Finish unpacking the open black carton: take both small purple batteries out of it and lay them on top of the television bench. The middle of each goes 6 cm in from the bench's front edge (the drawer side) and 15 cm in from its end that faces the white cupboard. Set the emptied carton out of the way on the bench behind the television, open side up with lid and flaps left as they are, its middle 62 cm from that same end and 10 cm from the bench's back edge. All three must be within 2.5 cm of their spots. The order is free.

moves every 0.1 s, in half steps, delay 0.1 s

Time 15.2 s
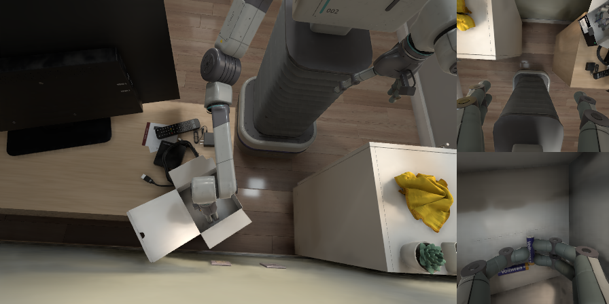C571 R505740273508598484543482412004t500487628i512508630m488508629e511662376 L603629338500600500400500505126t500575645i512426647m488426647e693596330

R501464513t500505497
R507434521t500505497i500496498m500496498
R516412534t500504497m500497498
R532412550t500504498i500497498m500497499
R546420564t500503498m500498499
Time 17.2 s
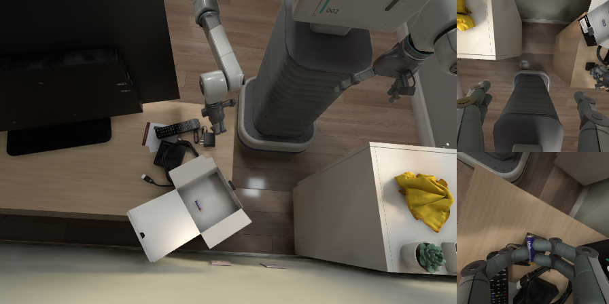C571 R507723355508598484543482412005t500486629i512508630m488508630e495653462 L603629338500600501400500505126t500575645i512426647m488426647e693596330

R452544588
R462552567
R475556546501502501500
R487548524
R497532508t500502498m500499499
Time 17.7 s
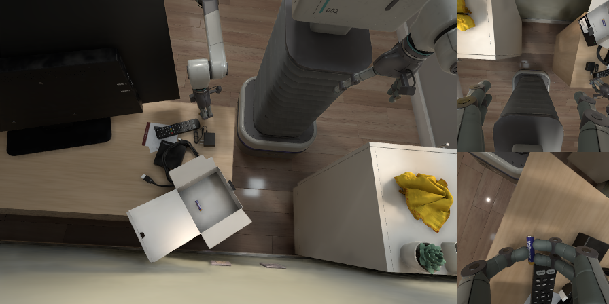C571 R497737373508598485543483411005t500486629i512508630m488508630e499647472 L603629338500600500400500505126t500575645i512426647m488426647e693596330

R501514501t500501500i500499500m500499500
Rt500499500i500501500m500501500
Ri500502500
Rt500498500i500502500m500502500
Rt500497500i500503500m500503500
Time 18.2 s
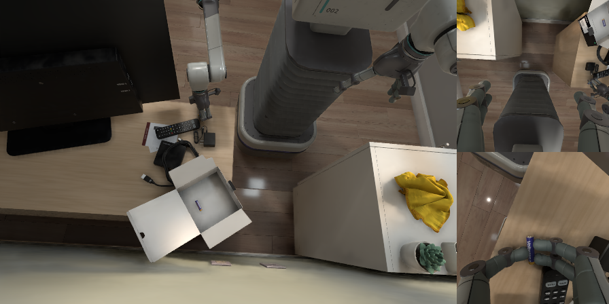C571 R496740373508599485543483411007t500485629i512509630m488509630e500648472 L603629338500600500400500505126t500575645i512426647m488426647e693596330

Rt500494500i500507500m500508500
Rt500494501
Rt500495501
R501498501t500496502
hold
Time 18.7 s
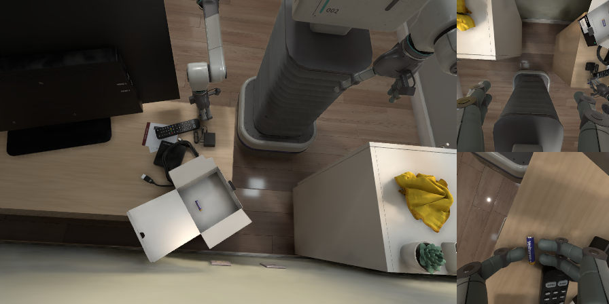C571 R497740373508599485543483411020t500480628i512516630m488517630e500648472 L603629338500600500400500505126t500575645i512426647m488426647e693596330

hold
Rt500498502
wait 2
R501484501t500499502
R501462501
R501434501t500502500
R503412500t500499499i500504500m500504500e494476517
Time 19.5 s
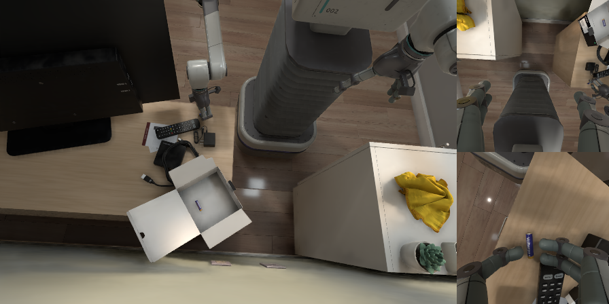C571 R496733373507599484543483411021t500479630i512516630m488517630e499645474 L603629337500600501400500506126t500575645i512426647m488426647e693596330

R510398490500498500500t500493499i500510500m500509500e493482510
R517396478t500488501i500515500m500514500e482488493
R529406461501496501500t500489502i500513502m500513502
R539420445503494503500
R546430430506492503500i500504502m500504502
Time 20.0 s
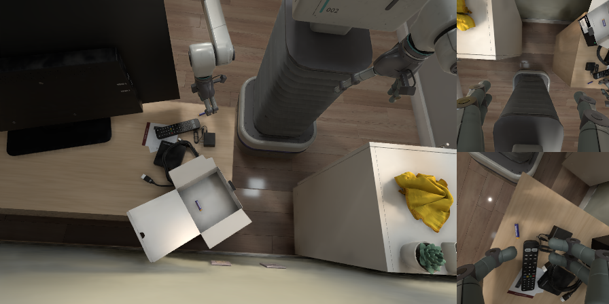C571 R502709365507599485545484412048t500467631i512532632m488532632e493643470 L603629338500600500400500505126t500575645i512426647m488426647e693596330

R549438421506492503500
R545446414503494503500
R538452413503494503500
R527458407504494501500
R514466400503494500500e472508368
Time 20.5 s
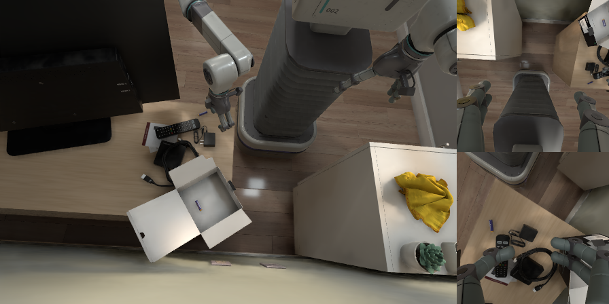C571 R512696342504599490551490415051t500466632i512533633m488534633e478647438 L603629338500600500400500505126t500575645i512426647m488426647e693596330

R500484397501494501500e492514382
R487496395501496501500e506518394
R477506396500496500500e515518401
R475516396501494501500e524520404
R473524401501492501500
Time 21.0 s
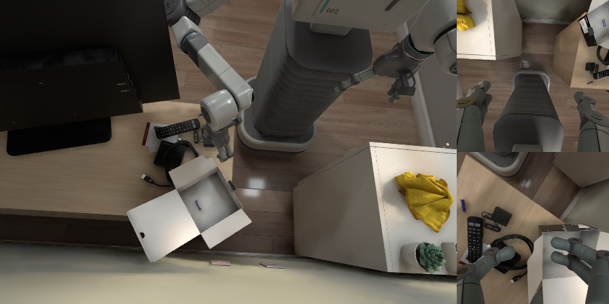C571 R508696314503600494555493417051t500466632i512533633m488534633e479651410 L603630338500600500400500505126t500575645i512426647m488426647e693596330

R473528403501492501500
R472534402503492503500
R472536405504492504500
R474544408503492503500
R474554411503492503500
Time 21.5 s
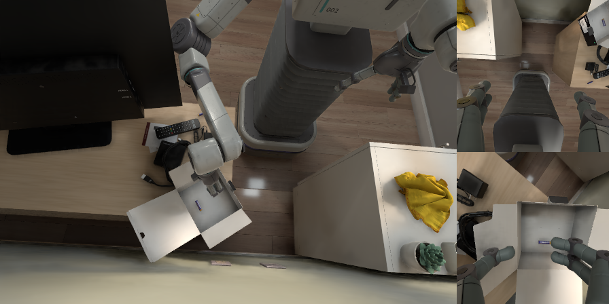C571 R500706289502600499561498421051t500466632i512533633m488534633e489652386 L603629338500600500400500506126t500575645i512426647m488426647e693596330

R478572429501492504500
R488584453
R495592477499498501500
R499588496499498501500
R500568503
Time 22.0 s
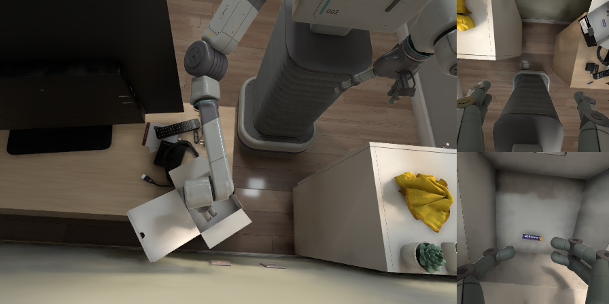C571 R496729277501600501564500424051t500466632i512533633m488534633e501653372 L603629337500600500400500505126t500575645i512426647m488426647e693596330

R503548503
R501522501
hold
hold
hold
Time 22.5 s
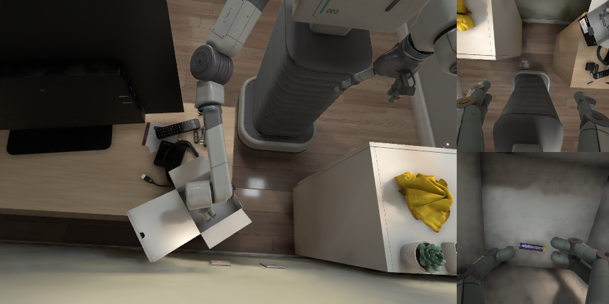C571 R496736277500600500565500424051t500466632i512533633m488534633e504654371 L603629338500600500400500506126t500575645i512426647m488426647e693596330

Re513504493
Re527514493
Re538520493
Re545520492
Re545516489
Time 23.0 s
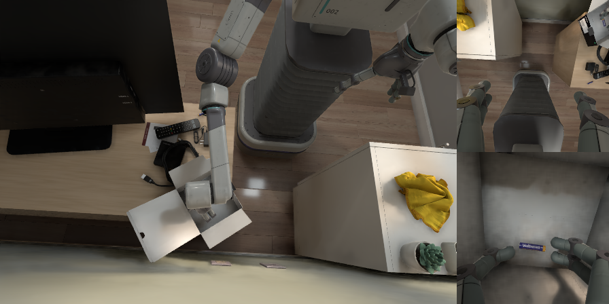C571 R496736277501600500565499424051t500466632i512533633m488534633e510658371 L603629337500600501400500505126t500575645i512426647m488426647e693596330

R503496503e547512488
Re545510486
Re541506485
hold
hold
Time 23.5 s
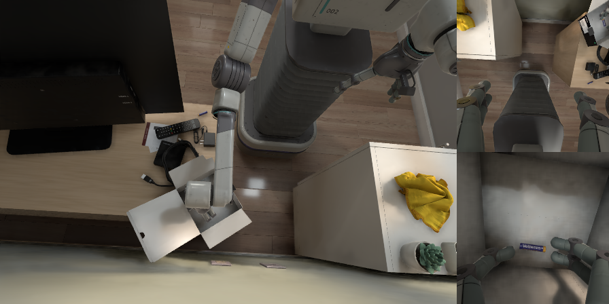C571 R497736277501600500565500424051t500466632i512533633m488534633e520662370 L603630337500600501400500505126t500575645i512426647m488426647e693596330

R500496503
R501504501
R503512503
R503514503500502500500
R503514503t500503498i500498498m500497498
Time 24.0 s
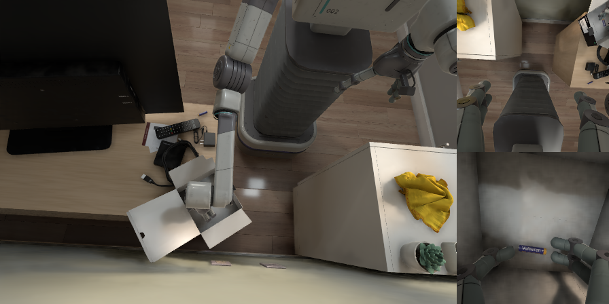C571 R497739277500600500564500423051t500466632i512533633m488534633e520661369 L603629337500600500400500505126t500575645i512426647m488426647e693596330

R501510501t500505498i500495498m500495498
R501504501
R501500504m500496499
Rt500503500i500499500m500499500
Rt500507498i500497499m500497499
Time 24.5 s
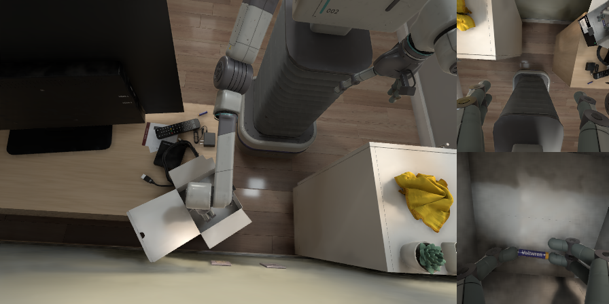C571 R497740277500600500564500423041t500471630i512529631m488529630e520661368 L603629338500600500400500505126t500575645i512426647m488426647e693596330

Rt500510497i500494498m500494498
Rt500511496i500492497m500491497
hold
Ri500497499
Rm500489497
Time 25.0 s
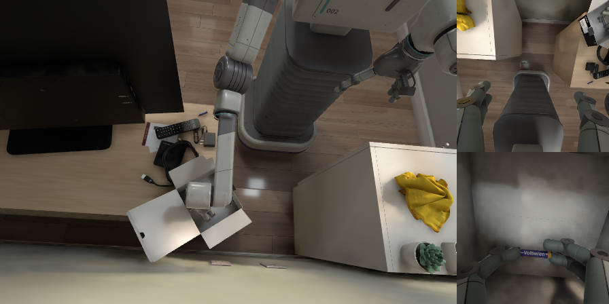C571 R497741277500600500564500423033t500475629i512521628m488530630e520661369 L603629338500600500400500505126t500575645i512426647m488426647e693596330

Rt500508497i500499500
hold
R503496503m500490498
R506480503500496500500t500506497i500501501m500491498
R508462506499490501500t500506498i500502501m500492498
R515434510499482501500t500503499i500504502m500494499
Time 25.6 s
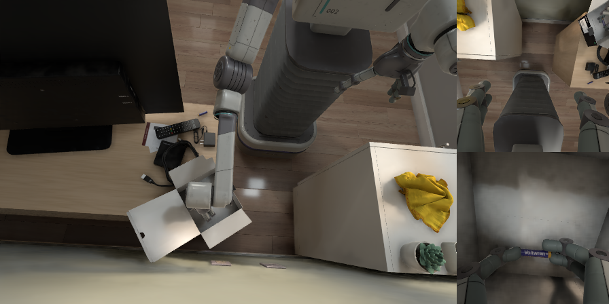C571 R497738278500600500566500425033t500476629i512521628m488531631e520662371 L603630337500600501400500505126t500575645i512426647m488426647e693596330

R527414516500478500500t500501500
R542408526500478500500t500502499i500503501m500493498
R560418539501484501500i500501500
R576436549m500492498
R584454558501500499500t500504499i500499500e535534541
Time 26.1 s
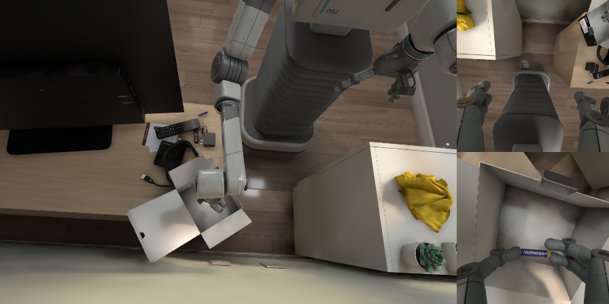C571 R508718284499600499577500436035t500475629i512524630m488530631e519669381 L603629338500600501400500505126t500575645i512426647m488426647e693596330

R584472569501506499500m500492497
R574484579501508499500t500505498
R551498593501510499500
R524512599500510500500
R500524603500508500500
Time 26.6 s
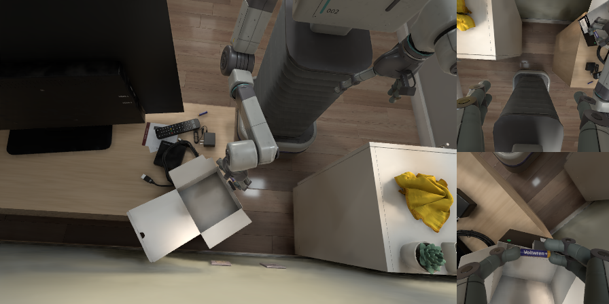C571 R525714305500600499573499432035t500475630i512523630m488530631e527679402 L604629337500600501400500506126t500575645i512426647m488426647e693596330

R482530602503508500500
R469532600
R462530601500500500500
R456526598499494501500
R453522596499490501500e483484597
